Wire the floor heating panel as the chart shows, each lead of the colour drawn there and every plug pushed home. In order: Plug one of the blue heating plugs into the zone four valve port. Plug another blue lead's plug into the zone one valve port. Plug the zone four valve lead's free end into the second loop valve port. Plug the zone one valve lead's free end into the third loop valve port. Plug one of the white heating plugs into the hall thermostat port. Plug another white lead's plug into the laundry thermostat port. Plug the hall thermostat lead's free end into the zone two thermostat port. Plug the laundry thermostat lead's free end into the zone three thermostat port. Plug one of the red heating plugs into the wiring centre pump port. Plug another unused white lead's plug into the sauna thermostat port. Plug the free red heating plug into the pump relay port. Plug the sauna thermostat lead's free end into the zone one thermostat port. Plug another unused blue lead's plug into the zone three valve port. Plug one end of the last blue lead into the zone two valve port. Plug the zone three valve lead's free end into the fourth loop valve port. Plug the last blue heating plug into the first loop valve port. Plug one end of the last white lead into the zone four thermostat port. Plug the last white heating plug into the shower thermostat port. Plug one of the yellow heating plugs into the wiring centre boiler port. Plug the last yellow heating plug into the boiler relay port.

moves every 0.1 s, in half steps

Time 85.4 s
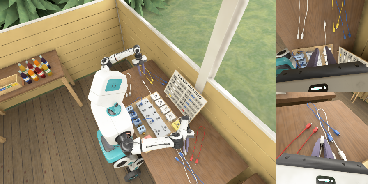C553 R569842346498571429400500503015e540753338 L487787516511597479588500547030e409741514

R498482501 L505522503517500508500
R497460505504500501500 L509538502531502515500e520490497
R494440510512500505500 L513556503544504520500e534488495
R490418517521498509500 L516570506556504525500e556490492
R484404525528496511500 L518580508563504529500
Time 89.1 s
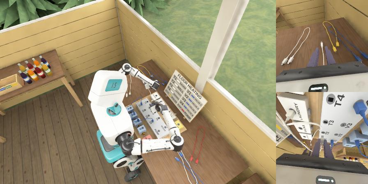C553 R504820450467571562412500453015e540756335 L495823520470564570592500540027e453749499

R500514500
R498520501
R498522501
R500520500
R500516500
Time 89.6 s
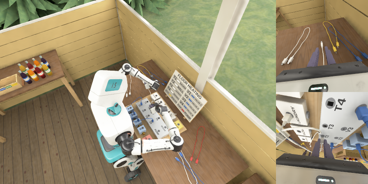C553 R504825450467571562412500453015e540759336 L495823520470564570592500540027e453749499

R500512500
R502510499
R502510499 L500502500
hold
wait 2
R502508499
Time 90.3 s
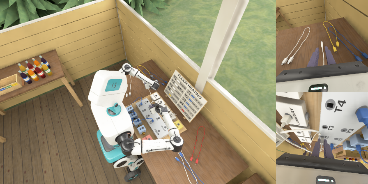C553 R504826450467570563412500453015e540760336 L495823520470564570592500540027e453749499

R502512499
R502520499e500500506
R502526499
R502528499
R500528500
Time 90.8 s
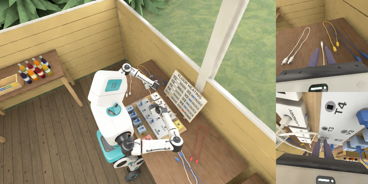C553 R504828450466570563412501453015e540761336 L495823519470564570592500540027e453749499

R500522500
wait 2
R500510500
R500502500496500499515
R500500500
hold
